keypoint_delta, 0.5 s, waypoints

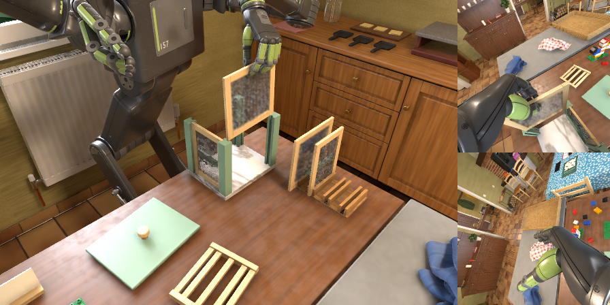R -95 125 430, 88 22 -42, -48 44 -76, 96, tips 15 -12 123, 21 106 124, 4 106 125, -13 107 122, -28 104 102. L 52 354 801, -23 96 -17, -61 -1 79, 2, tips 17 -40 124, 22 -58 123, 4 -57 123, -13 -58 122, -27 -60 109. Base. Camera 720, 0 60 80, 100 1 0

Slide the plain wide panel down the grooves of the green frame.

R500500500500500501501500500 L506499492501501497496501505t501478491i499512495m500508496l500500500 B500500500
